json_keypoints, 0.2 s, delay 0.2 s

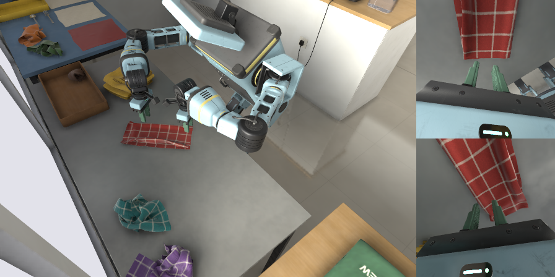R 545 -64 82, 2 1 -100, 84 54 2, 28. L 425 103 83, -1 -2 -100, -83 -56 2, 29. Base. Camera 845 805 954, -39 -52 -76, -80 60 0
{"right": {"points": [543.2, -65.6, 201.9, 525.2, -77.6, 81.4, 565.7, -51.3, 82.4]}, "left": {"points": [426.9, 105.5, 203.3, 404.9, 89.1, 83.9, 445.8, 116.7, 82.8]}, "base": [0.0, 0.0, 0.000]}

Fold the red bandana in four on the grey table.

{"right": {"points": [500.8, -53.0, 201.2, 480.5, -58.6, 80.6, 526.3, -43.2, 81.9]}, "left": {"points": [436.1, 121.5, 203.1, 410.2, 108.3, 84.1, 456.3, 125.8, 82.3]}, "base": [0.0, -0.1, 0.000]}
